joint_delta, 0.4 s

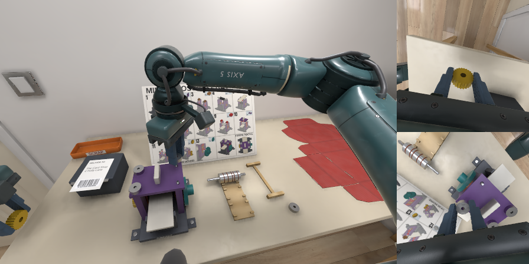R joints 107 15 -88 98 -72 94 -154, 389 5 1046, -1 0 -100, -85 53 1, 24. L joints 130 89 -125 124 93 -93 -52, 333 384 950, 1 0 -100, 100 5 1, 37. Torso joints 360. Base. Head -8 35. Camera 116 -12 1305, 81 -11 -57, -14 -99 0

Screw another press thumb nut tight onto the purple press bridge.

R493496500502493492486476 L500500500500500500500463 B500500500
